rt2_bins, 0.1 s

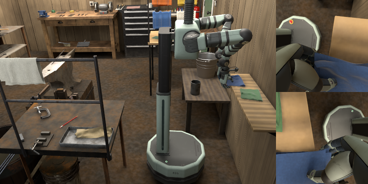R 382 -28 903, 66 41 -63, -53 -33 -78, 35, tips 12 15 105, 18 63 106, 3 63 105, -11 64 102. L 380 64 904, 68 -40 -62, 53 -32 78, 36, tips 12 -15 104, 18 -63 106, 3 -64 105, -11 -63 102. Base. Camera -65 -1684 1724, -13 87 -47, 99 12 -4

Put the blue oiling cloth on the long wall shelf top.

0 128 128 128 128 128 128 143 128 128 128 128 128 128 128 128 128 128 128 128 128 128 128 128 128 128 141 128 128 128 128 128 128 128 128 128 128 128 128 128 128 128
